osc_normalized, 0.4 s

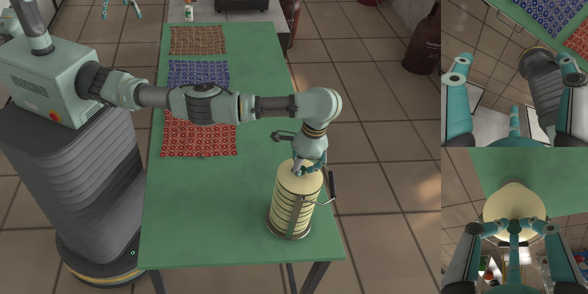R 83 -837 1080, 0 1 -100, 98 -19 0, 22, tips 0 -19 146, 16 9 146, -17 9 146. L 507 90 1141, 0 0 -100, 0 -100 0, 142, tips 0 82 147, 71 -41 147, -71 -41 147. Base. Camera -576 -898 1847, 61 29 -74, 44 -90 1

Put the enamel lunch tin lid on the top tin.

[0.001, 0.003, -0.051, 0.000, 0.000, 0.000, 0.90, 0.000, 0.000, 0.000, 0.000, 0.000, 0.000, 0.000, 0.000, 0.000, 0.000, 0.000, 0.000, 0.000, 0.000, 0.000, -1.00, 0.000, 0.000, 0.000, 0.000, 0.000, 0.000, 0.000, 0.000, 0.000, 0.000, 0.000, 0.000]
